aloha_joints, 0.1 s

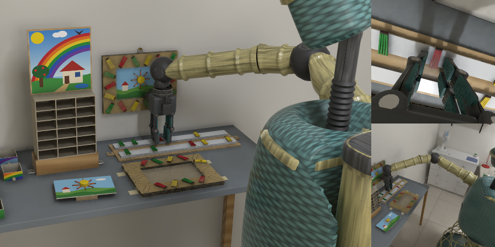R joints 102 20 64 65 111 76 -133, 943 -92 816, 0 1 -100, -12 -99 -1, 31. Torso joints 514. Base. Camera -745 789 1641, 80 -46 -38, -49 -87 4
[1.788, 0.347, 1.113, 1.136, 1.935, 1.321, -2.326, 0.27, 0.514, 0.000, 0.000, 0.000]

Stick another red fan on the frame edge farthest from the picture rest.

[1.787, 0.348, 1.112, 1.139, 1.933, 1.318, -2.324, 0.27, 0.514, 0.000, 0.000, 0.000]
